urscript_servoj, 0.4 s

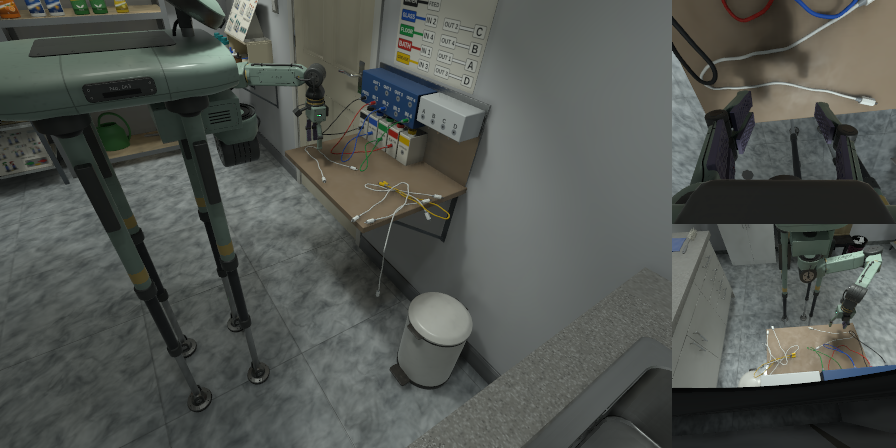R joints -88 104 76 126 -109 -93 -33, 568 148 897, 0 1 -100, -12 -99 -1, 70. Torso joints 602. Base. Camera -9 -960 1495, 41 66 -63, 86 -51 2
servoj([-1.5431, 1.8104, 1.3321, 2.1927, -1.8964, -1.6274, -0.5674])
rq_move(106)
set_torso([0.602])
set_base([0.000, 0.000, 0.0000])

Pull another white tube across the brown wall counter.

servoj([-1.3258, 1.8845, 1.3327, 2.2538, -1.9575, -1.5510, -0.9078])
set_base([0.000, 0.000, 0.0002])
